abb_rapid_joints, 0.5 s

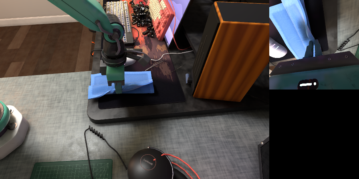R joints -14 22 117 42 17, 387 95 792, 0 0 -100, -5 -100 0, 7. Camera 410 -298 1237, 5 65 -76, 100 -10 -2
MoveAbsJ [-13.8,21.7,116.8,41.7,16.6], vmax, fine, tool0;
g_MoveTo 6.9;

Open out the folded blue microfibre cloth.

MoveAbsJ [-1.7,21.9,120.5,37.8,3.9], vmax, fine, tool0;
g_MoveTo 21.9;
